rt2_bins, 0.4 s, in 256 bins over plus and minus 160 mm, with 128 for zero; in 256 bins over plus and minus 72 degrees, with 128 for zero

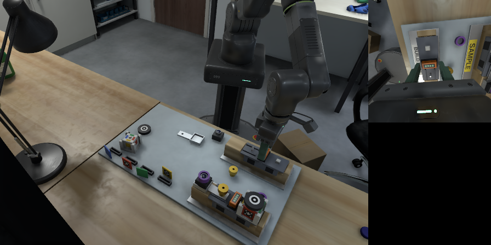R 608 126 849, 0 0 -100, 93 -37 0, 48. Base. Camera 1187 1 1425, -73 -15 -66, -22 98 2

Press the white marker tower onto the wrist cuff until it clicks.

0 128 82 142 128 128 132 132 128 128 128
